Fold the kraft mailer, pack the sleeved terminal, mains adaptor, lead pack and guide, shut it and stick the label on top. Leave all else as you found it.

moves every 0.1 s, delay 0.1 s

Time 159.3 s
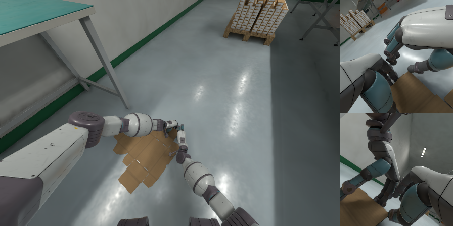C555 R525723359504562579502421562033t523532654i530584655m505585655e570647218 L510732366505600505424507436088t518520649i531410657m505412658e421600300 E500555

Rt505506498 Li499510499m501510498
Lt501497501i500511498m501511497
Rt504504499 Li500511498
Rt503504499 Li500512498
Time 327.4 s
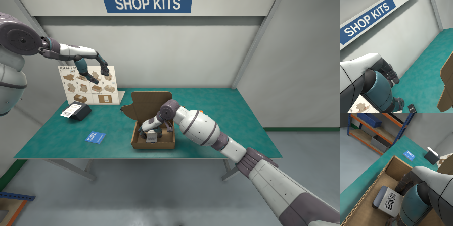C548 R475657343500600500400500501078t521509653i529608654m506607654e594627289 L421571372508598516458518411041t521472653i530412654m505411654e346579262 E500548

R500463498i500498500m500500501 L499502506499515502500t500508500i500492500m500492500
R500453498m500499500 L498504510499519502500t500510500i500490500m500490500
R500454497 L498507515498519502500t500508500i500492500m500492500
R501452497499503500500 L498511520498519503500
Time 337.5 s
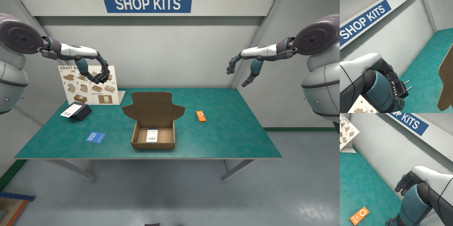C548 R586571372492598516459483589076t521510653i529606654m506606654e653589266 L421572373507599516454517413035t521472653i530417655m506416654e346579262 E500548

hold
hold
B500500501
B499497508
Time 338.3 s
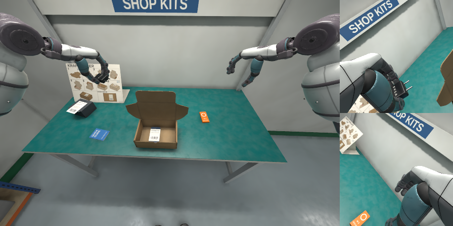C548 R586571372492598516459483589076t521510653i529606654m506606654e653589266 L422572373508598516458517411035t521472653i530417655m506416654e347579262 E500548

L501499499 B496472570
B496471572
B496472570
B496475564
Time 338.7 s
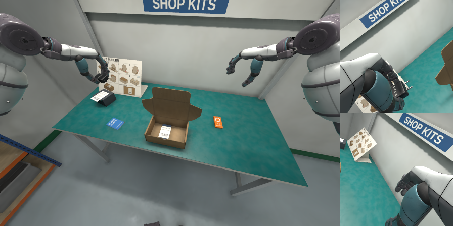C548 R585571372492598516459483590076t521510653i529606654m506606654e653589266 L422571373508598516458518411035t521472653i530417655m506416654e346579262 E500548

B496479554
B497485540
B498491523
hold
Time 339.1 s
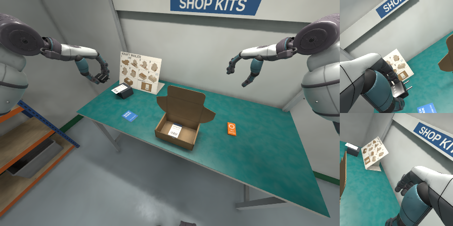C548 R585571372493599516459483590076t521510653i529606654m506606654e653589266 L422571373508598516458518411035t521472653i530417655m506416654e346579262 E500548

hold
hold
hold
hold
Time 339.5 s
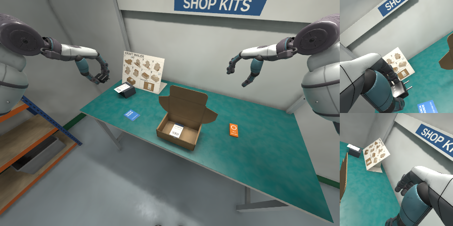C548 R586571372493598516459483590076t521510653i529606654m506606654e653589266 L422572373508598516458518411035t521472653i530417655m506416654e346579262 E500548

hold
L517503496499506501500
L535507491497512503500
L547511488497513503500t502487498m501506498
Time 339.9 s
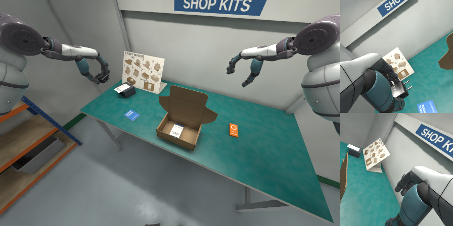C548 R586571372492598516459483589076t521510653i529606654m506606654e653589266 L424572372508599515455517412035t521472653i530417655m506416654e347579263 E500548

L551513488498510502500
L553515486498508501500
L552515486498507501500
L552516486499506501500
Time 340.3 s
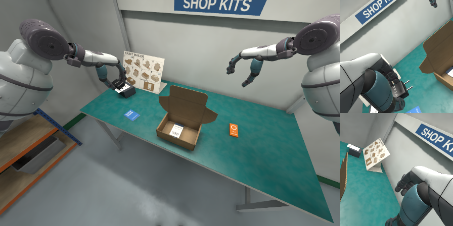C548 R586571372493598516459483590076t521510653i529606654m506606654e653589266 L445577366506599511441512420035t522472654i530417655m506417654e354584273 E500548

L552517486499506501500
L552519486498505501500
L552518486499505501500
L552519486499505500500
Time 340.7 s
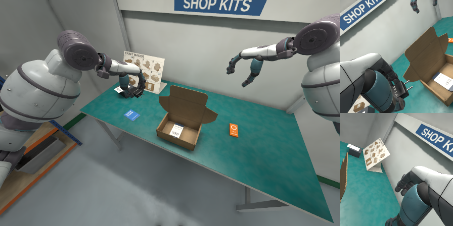C548 R586571372493598516459483590076t521510653i529606654m506606654e653589266 L466585360505600508434509425035t522473654i530417655m506417654e365591283 E500548

L551520486499506500500
L550521486499506501500
L550521487499505501500
L550522487499505500500
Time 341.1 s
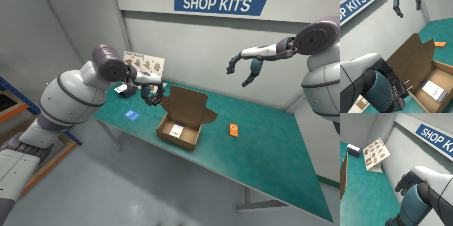C548 R586571372493598516459483590076t521510653i529606654m506606654e653589266 L491594353504600506428507431035t522473654i530417655m506417654e381600294 E500548

L549524487499506500500
L548526487498506501500
L547529487498506501500
L544533488499507501500
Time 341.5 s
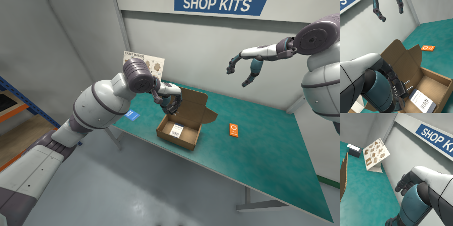C548 R586571372493598516459483590076t521510653i529606654m506606654e653589266 L509603348503600504423505436035t522473654i530417655m506417654e392605298 E500548

L540537490499508501500
L531543492499508501500
L523547494498508501500
L514549497499506501500
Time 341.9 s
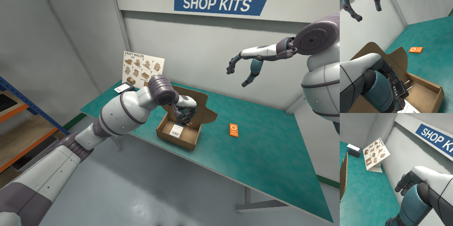C548 R585571372493598516459483590076t521510653i529606654m506606654e653589266 L525619344501600501417501445035t522472654i530417655m506417654e404613299 E500548

L507546500499504500500
L503542501
L501536502500501500500
L500534502
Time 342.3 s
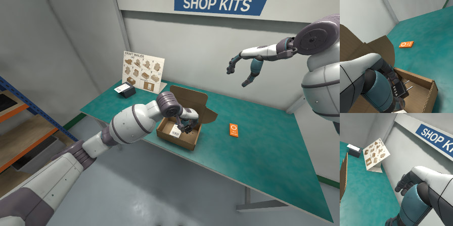C548 R586571372492598516459483589076t521510653i529606654m506606654e653589266 L530640343500600499413499450035t522473654i530417655m506417654e405621292 E500548

L500534502
L500531502
L500525502
L500520501
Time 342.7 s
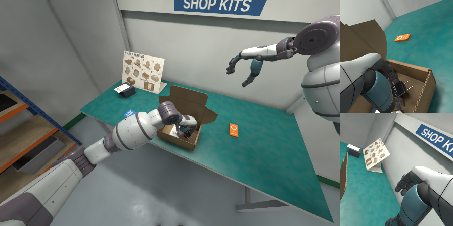C548 R586571372492598516459483589076t521510653i529606654m506606654e653589266 L530652344500600499413499451035t522473654i530417655m506417654e405624288 E500548

L500517500
L500512500
Lt499486497i500508499m500504499
hold
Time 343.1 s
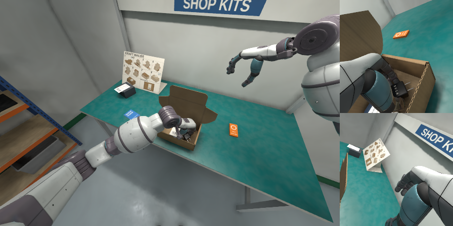C548 R586571373492598516459482589076t521510653i529606654m506606654e653589266 L530658344500600500413500451035t523473654i530417655m506418653e405626287 E500548

hold
L499503500500500500500t500489498i500506499m500503499
L499500500t500496500i500502500m500501500
Lt500501500i500500499m500499500e497497502
Li500499500
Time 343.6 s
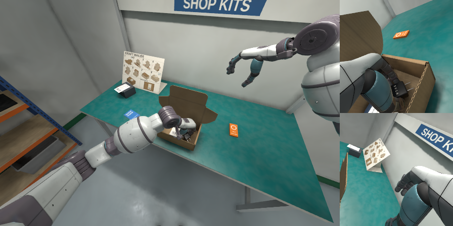C548 R586571372492598516459483589076t521510653i529606654m506606654e653589266 L530658344500600500413500451036t523473653i530417655m506417654e405626286 E500548

Lt500501500m500499500
Li500499500m500499500
Lt500503500i500497500m500497500
Lt500505500i500492499m500493500
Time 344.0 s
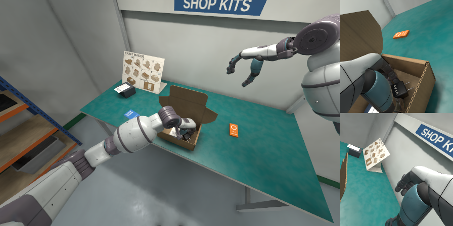C548 R586571372492598516459483589076t521510653i529606654m506606654e653589266 L530658344500600500413500451039t523475654i530415655m506416654e405625287 E500548

Lt499503499
Lt499500500i500496500
Lt499498500m500498501
Lt499498500
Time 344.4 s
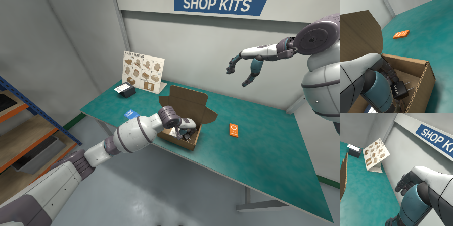C548 R586571372492598516459483589076t521510653i529606654m506606654e653589266 L530658344500600500413500451049t522478653i530408655m506409654e405625287 E500548

L500499500
hold
hold
hold
R504502500499492499500 L500481498
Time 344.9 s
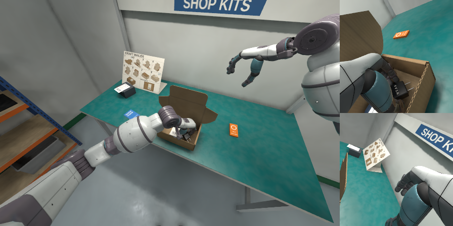C548 R586571372492598516459483589076t521510653i529606654m506606654e653589266 L530658344500600500413500451048t521476653i530408655m506408655e405625287 E500548

R509505500498485497500 L499462497
R517512501497481497500 L499452498
R524523500497481497500 L499454497
R531532500497481498500 L498452498500499500500
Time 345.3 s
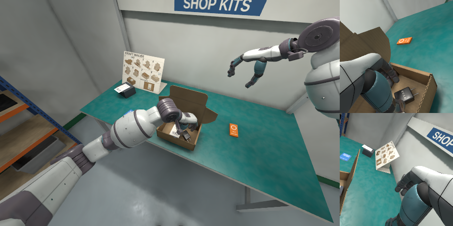C548 R590575372493599511440487579076t522510653i529606654m506606654e654588266 L530643343500600500413500451048t521476653i530408655m506408655e405622291 E500548

R535538500497482497500 L496450499500497500500
R535543500497483497500 L490448502501495499500
R532545500498484497500 L482449504501493499500
R529547500498484497500 L472453507501492499500
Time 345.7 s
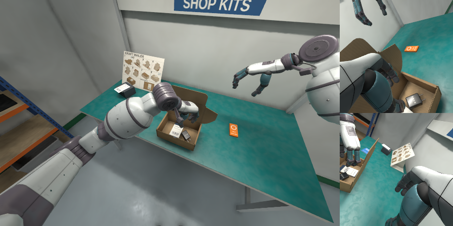C548 R604592372495600506421492561076t521510653i529606654m506606654e655589260 L526621343501600502416502446048t521476653i530408655m506408655e405615297 E500548

R525548500498485497500 L464458509501492499500
R520551500498485497500 L458465511501493499500
R515553500498486497500 L454469512501493499500e465480493
R509555501498487497500 L451473513501494499500
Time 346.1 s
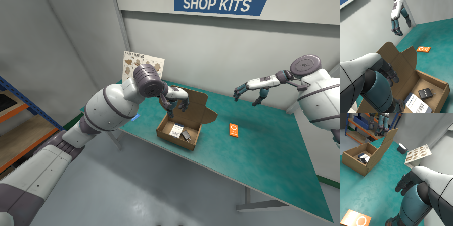C548 R614613371497600502409496542076t522510653i529606654m506606654e654593258 L511604347503600504422505437048t521476653i530408655m506408655e396608299 E500548

R504551501498489497500 L450474513501494499500
R501533500 L450477513501494499500
R500511500 L449478513501494499500
R500499500500500499500 L449479513501495499500
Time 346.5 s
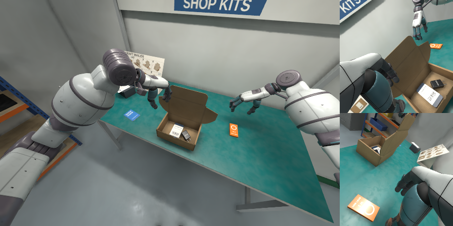C548 R616630371499600500405499530076t522510653i529606654m506606654e651598259 L490594353505600506428508431048t521476653i530408655m506408655e381600293 E500548

L448479513501495499500
R500500500 L448480514501495500500
L448482514501495500500
L448482514501494499500
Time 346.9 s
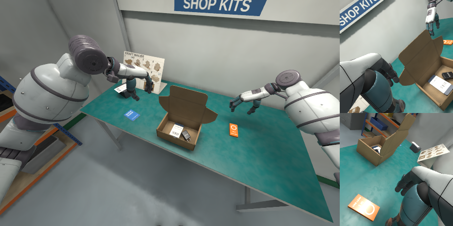C548 R616630371500600500405500530076t522510653i529606654m506606654e651598260 L466584360506600508434510425048t521476653i530408655m506408655e364591282 E500548

L448482513501494499500
L447483513501494499500
L447484514501494499500
L447484514502493499500
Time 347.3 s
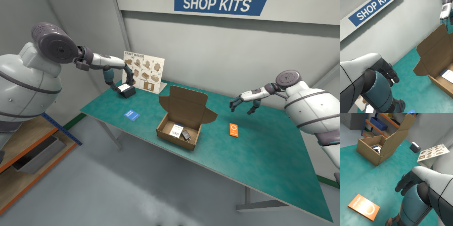C548 R616630371500600500405500530076t522510653i529606654m506606654e651598260 L446578365507599510441512421048t521476653i530408655m506408655e356586275 E500548

L448485514502491499500
L451488512502488499500
L458492510503487498500
L475496506502491499500
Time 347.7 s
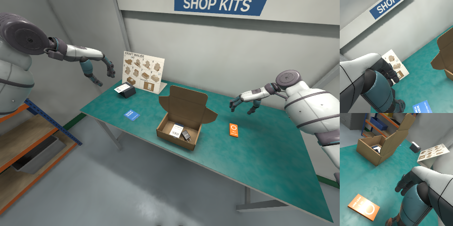C548 R616630371500600500405500530076t522510653i529606654m506606654e651598260 L425572371507599514453516413048t521476653i530408655m506408655e348580265 E500548

L491499502501496500500
L501500501
hold
hold
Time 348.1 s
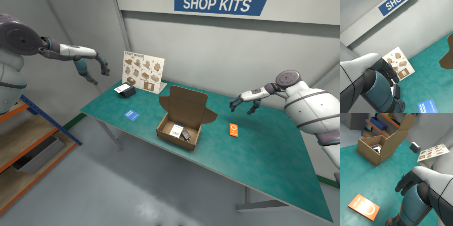C548 R616630371500600500405500530076t522510653i529606654m506606654e651598260 L421571372508599516458517411048t521476653i530408655m506408655e346578261 E500548

hold
hold
R500499500
hold
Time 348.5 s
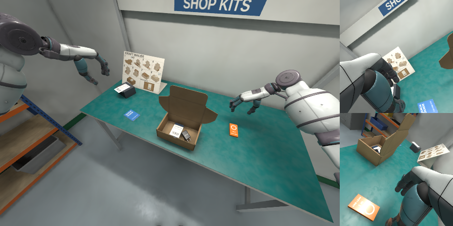C548 R616630371500600500405500530076t522510653i529606654m506606654e651598260 L421571372507599516458517411048t521476653i530408655m506408655e346578262 E500548

hold
hold
R494514482500501500500
R488530466500502500500
R487543461500502500500
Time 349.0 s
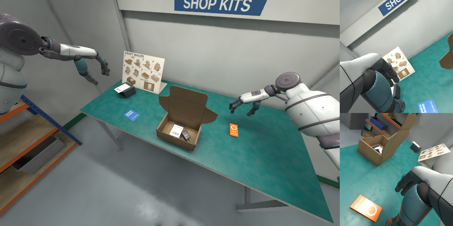C548 R615633367500600500405500531076t521510653i529606654m506606654e652599257 L421572372507599515458517411048t521476653i530408655m506408655e346578261 E500548

R490544469500502501500
R493545481500502501500
R496543491
R499533497
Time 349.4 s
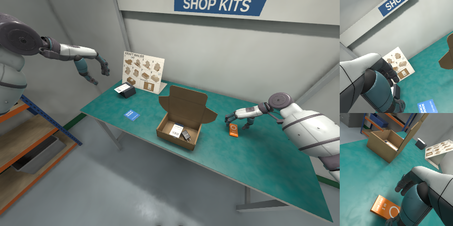C548 R611652356500600500406500534076t521510653i529606654m506606654e653604242 L421571372507598516458517411048t521476653i530408655m506408655e346578262 E500548

R500523499
R500511500
hold
hold
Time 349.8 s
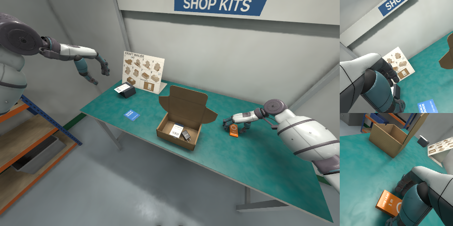C548 R611659356500600500406500534076t521510653i529606654m506606654e651607241 L421571372507599516458517411048t521476653i530408655m506408655e346578262 E500548

hold
R500501500t500502500i500497500m500498500
Rt500506500i500494500m500495500
hold
Ri500495500m500495500
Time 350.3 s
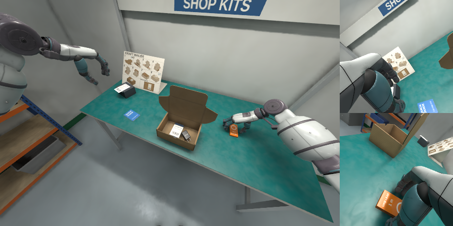C548 R611659355500600500406500534074t521510653i529604654m506605654e651607241 L421571372507599516458517411048t521476653i530408655m506408655e346578262 E500548

Rt500505500i500495500m500495500
Rt500505500i500495500m500495500
Rt500505500i500495500m500495500
Rt500505500i500495500m500495500
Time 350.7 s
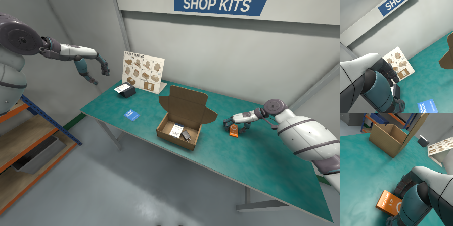C548 R611659355500600500406500534064t521514653i529598654m506598654e652607241 L421571372507599516458517411048t521476653i530408655m506408655e346578262 E500548

Rt500505500m500495500
Rt500505500i501495500m500496500
Rt500505500m500496500
Rt500505500i500495500m500496500
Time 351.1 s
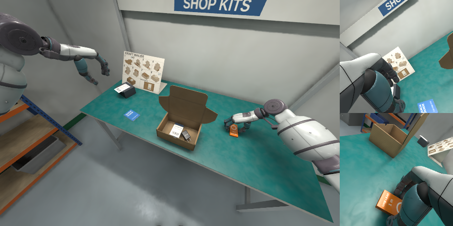C548 R611659355500600500406500534057t521516653i530594654m506592654e651607241 L421571372507599516458517411048t521476653i530408655m506408655e346578262 E500548

Rt500506500i500496500m500496500
Ri500495500m500496500
Rt500506500i500495500m500496500
Rt500501500i500495500m500501500
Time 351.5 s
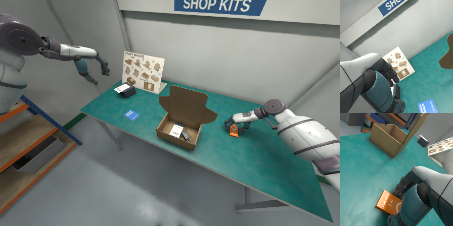C548 R611659355500600500406500534050t521519653i530589655m506588654e652607241 L421571372507599516458517411048t521476653i530408655m506408655e346578262 E500548

Ri500495500m500501500
Ri500498500
Rt501507499i500498499m500498499
Rt501512499i500495499m500496500
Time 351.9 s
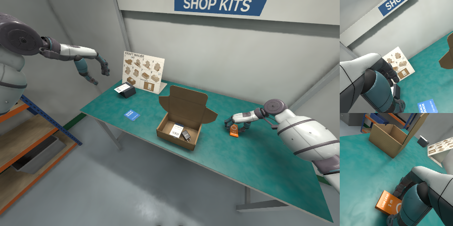C548 R611659356500600500406500534048t521519653i530587655m506588654e652607241 L421571372507599516458517411048t521476653i530408655m506408655e346578262 E500548

R500501499t501515498i500493498m500495499
R499498500
R499481500500501500500t501514498i500492498
R499461500500502500500m500495499
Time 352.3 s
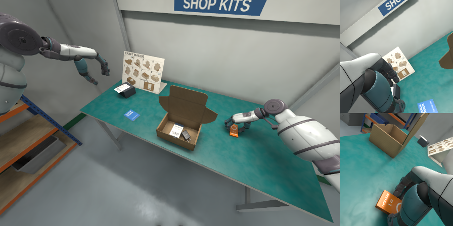C548 R611659355500600500406500534045t521521653i530586654m506586654e651607241 L421571372507599516458517411048t521476653i530408655m506408655e346578262 E500548

R500446500501504501500
R499443500501506501500
R496443502501508502500
R494444504501509502500
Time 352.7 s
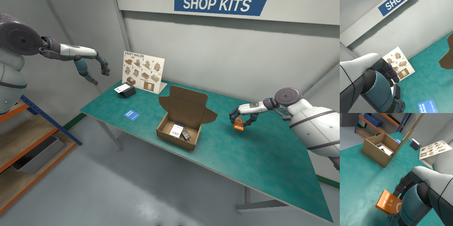C548 R610636356500600502409499541045t521521653i530586654m506586655e656601240 L421571372507599516458517411048t521476653i530408655m506408655e346578262 E500548

R491445506501510502500
R488445508501511502500
R484446510502512503500
R482447511502512503500
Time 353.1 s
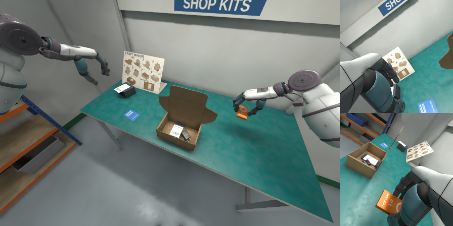C548 R606613359497600504416496554045t521521653i530586654m506586655e659594243 L421571372507599516458517411048t521476653i530408655m506408655e346578262 E500548

R480449512502512502500
R479450514502512502500
R477451515502513502500
R475452516502514503500
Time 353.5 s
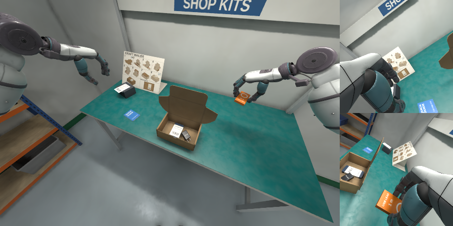C548 R597591364495600507427492568045t521521653i530586654m506586655e659590251 L421571372507599516458517411048t521476653i530408655m506408655e346578262 E500548

R474456516503516503500
R476461515504517503500
R482473511504518503500
R488485506503518503500e494504509
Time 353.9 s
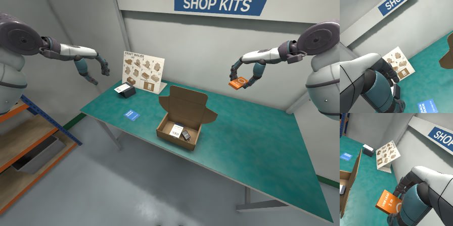C548 R587573371493599512446486583045t521521653i530586654m506586655e656586263 L421571372507599515458517411048t521476653i530408655m506408655e346578262 E500548

R494495502502512502500
hold
hold
L500500500
